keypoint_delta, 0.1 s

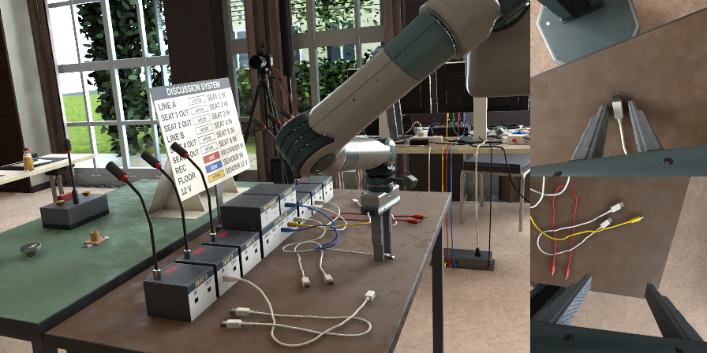R 418 278 1783, 9 99 -4, 40 0 92, 90. L 259 502 1287, 1 100 -1, -59 0 -81, 34. Base. Camera 516, -2 21 98, 100 8 0

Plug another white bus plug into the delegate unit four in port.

R500500500 L501503500518500528478500473 B500500500
